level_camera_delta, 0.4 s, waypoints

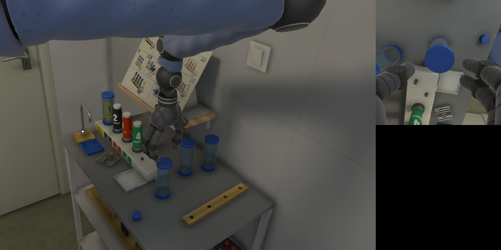R -26 620 877, 0 100 0, -70 0 -71, 71, tips 0 -48 177, 15 45 178, -15 46 178. Base. Camera 814, 4 51 86, 100 -8 0

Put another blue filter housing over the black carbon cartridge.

R504501495500495500501t500499500i500500500m500501500 B500500500
